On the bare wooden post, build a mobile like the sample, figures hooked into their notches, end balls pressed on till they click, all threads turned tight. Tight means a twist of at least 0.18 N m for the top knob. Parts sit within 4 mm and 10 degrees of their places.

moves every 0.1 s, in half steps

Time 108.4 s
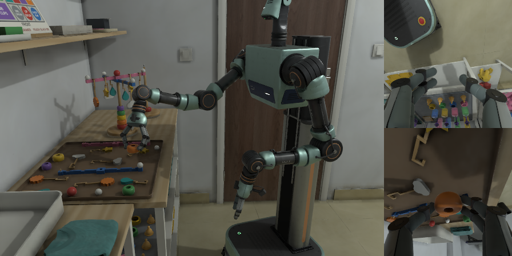C519 R434619546486587452596501473045t500468645i512531646m488531647e513587605 L542681510478597505477500403042t500530645i512471646m488471647e632619528

R470402543501516504500
R462398554502522505500
R462400561503526503500
R462400565503528503500
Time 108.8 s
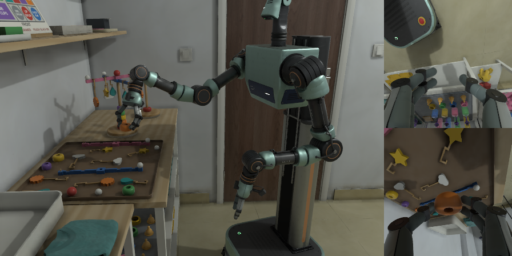C519 R425598557475587457590505457045t500468645i512531646m488531647e508581608 L542681511478597505477500403042t500530645i512471646m488471647e632619528

R464398572502530505500
R467402575501530504500
R470402581501532504500
R471408583501534504500
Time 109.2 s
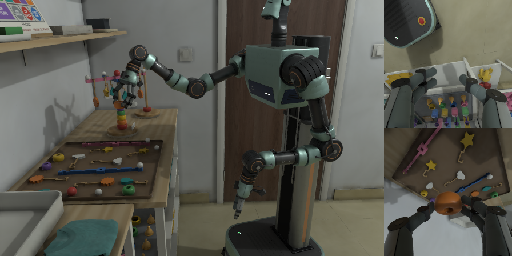C519 R417577574463586465578508438045t500468645i512531646m488531647e502573614 L542681511478597505477500403042t500530645i512471646m488471647e632619528

R472414586501536504500
R474416593501538503500
R476422598499538502500
R478426600499540502500
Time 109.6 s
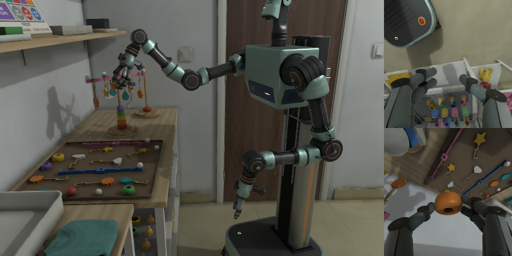C519 R411560594453585477557509418045t500468645i512531646m488531647e496564621 L542681511478597505477500403042t500530645i512471646m488471647e632619528

R479432603499540502500
R482440606497540503500
R484444611497542503500
R487452616497542501500
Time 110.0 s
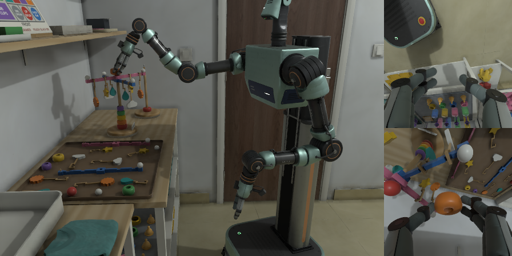C519 R406548617447584490530508405045t500468645i512531646m488531647e493556631 L542681511478597505477500403042t500530645i512471646m488471647e632619528

R488456619496542501500
R491464622496542501500
R496470619496540501500
R500476621496540501500
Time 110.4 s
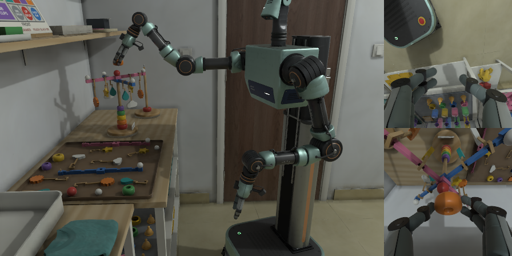C519 R404541644446584503500504400045t500468645i512531646m488531647e491549642 L542681511478597505477500403042t500530645i512471646m488471647e632619528

R504484620496538501500
R508490623498538499500
R509494624498538499500
R515498626496538501500
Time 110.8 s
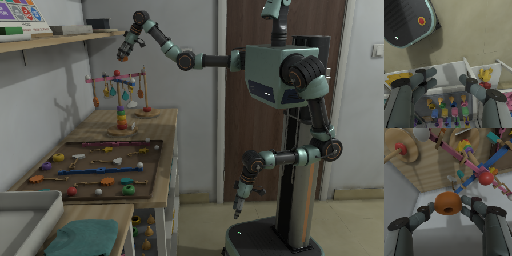C519 R405539671449585516472501404045t500468645i512531646m488531647e492544653 L542681511478597505477500403042t500530645i512471646m488471647e632619528

R522504620496536499500
R525508621498536499500
R529512618498534499500
R534516620499534497500
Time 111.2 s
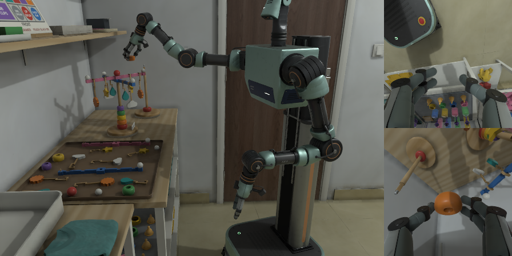C519 R410542698456586526448499415045t500468645i512531646m488531647e495542664 L542681511478597505477500403042t500530645i512471646m488471647e632619528

R537516617499532497500
R543520615501532498500
R545522607501530498500
R542524593501526498500
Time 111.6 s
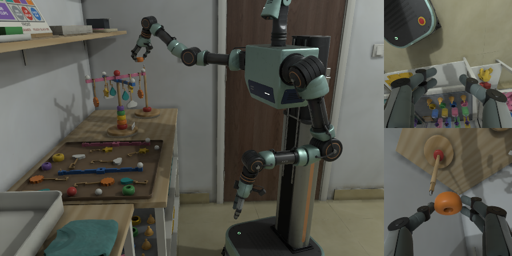C519 R419547723465587535430500429045t500468645i512531646m488531647e499541674 L542681511478597505477500403042t500530645i512471646m488471647e632619528

R534524571501520498500
R522518540502512501500
R513510517
R506502502
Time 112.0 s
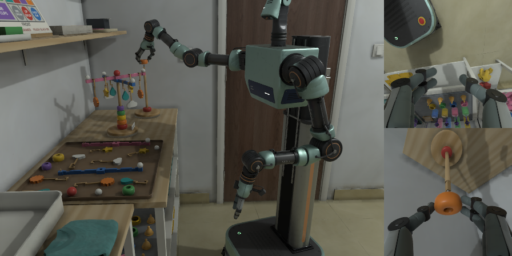C519 R422551731467587538425500434045t500468645i512531646m488531647e502543679 L542681511478597505477500403042t500530645i512471646m488471647e632619528

hold
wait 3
R504496495
hold
hold
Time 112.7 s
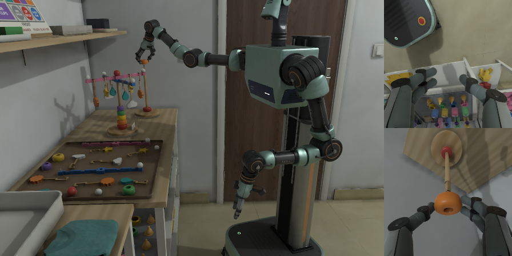C519 R422551730467587538425500434045t500468645i512531646m488531647e502544680 L542681511478597505477500403042t500530645i512471646m488471647e632619528

hold
R505498498
R506502496
R506510496497500501500
R506518496
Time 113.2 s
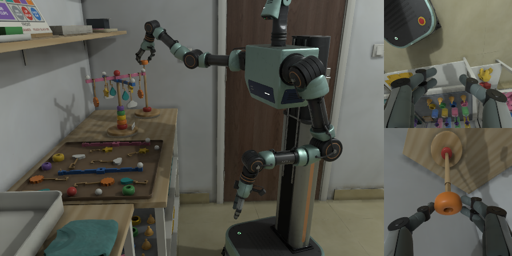C519 R423553730467587537425500434045t500468645i512531646m488531647e502546680 L542681511478597505477500403042t500530645i512471646m488471647e632619528

R505530498
R503538497
R503538499
R503534499
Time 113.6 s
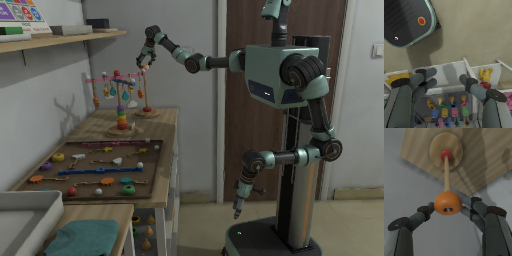C519 R423561730467587537425499434045t500468645i512531646m488531647e504552683 L542681511478597505477500403042t500530645i512471646m488471647e632619528

R503534497
R503536497
R504548499
R503562499
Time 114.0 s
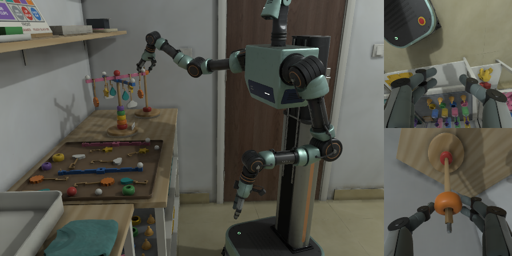C519 R423570730467587537425499434045t500468645i512531646m488531647e507559685 L542681511478597505477500403042t500530645i512471646m488471647e632619528

R503574497
R503578497
R505580498
R503578497
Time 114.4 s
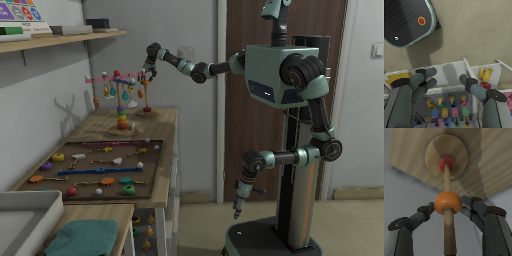C519 R423587730467587537425499434045t500468645i512531646m488531647e513567689 L542681511478597505477500403042t500530645i512471646m488471647e632619527

R503582497
R503580497
R503578499
R503580497
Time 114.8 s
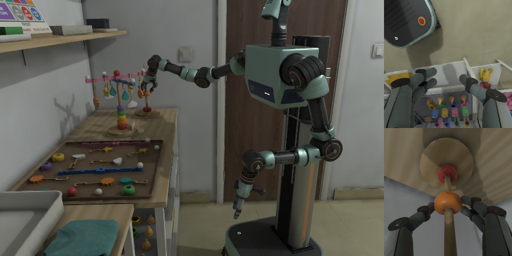C519 R423605730467587537425499434045t500468645i512531646m488531647e517574690 L542681511478597505477500403042t500530645i512471646m488471647e632619527

R503574497
R504566499
R504548499
R503532497
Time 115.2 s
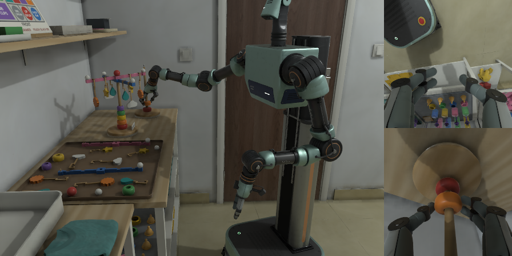C519 R423619730467587537425499434045t500469645i512531647m488531647e519579689 L542681511478597505477500403042t500530645i512471646m488471647e632619527

R503516497
R503508497t500509499m500491498
hold
hold
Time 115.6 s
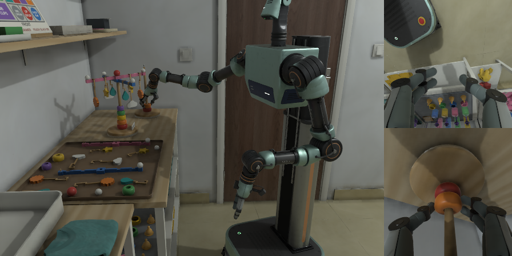C519 R423623730467587537425499434045t500468646i512531646m488531647e519580688 L542681511478597505477500403042t500530645i512471646m488471647e632619527

hold
Rt500505499i500496499m500496499
Rt500500499i500500501m500500501
Rt500499500i500502500m500502500
